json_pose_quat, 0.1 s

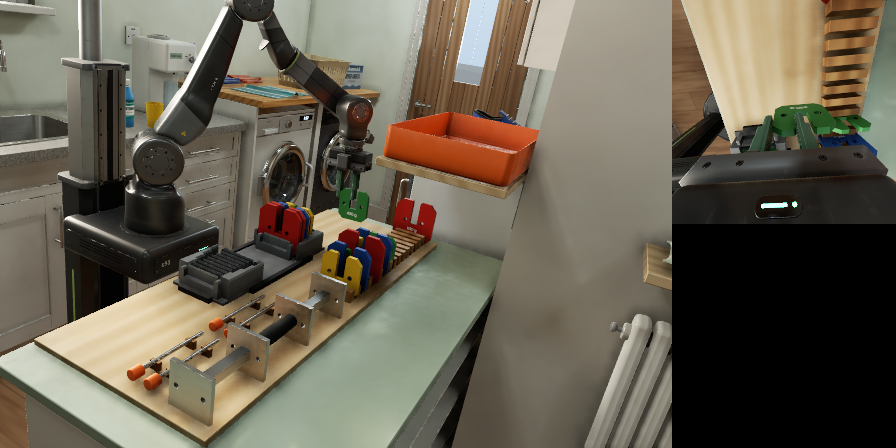R 420 337 152, 6 0 -100, 100 0 6, 31. Base. Camera 1011 -914 573, -41 84 -35, 87 48 14
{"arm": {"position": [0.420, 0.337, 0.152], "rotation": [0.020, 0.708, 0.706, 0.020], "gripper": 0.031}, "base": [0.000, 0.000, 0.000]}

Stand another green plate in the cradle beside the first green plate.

{"arm": {"position": [0.383, 0.302, 0.154], "rotation": [0.012, 0.708, 0.706, 0.009], "gripper": 0.022}}
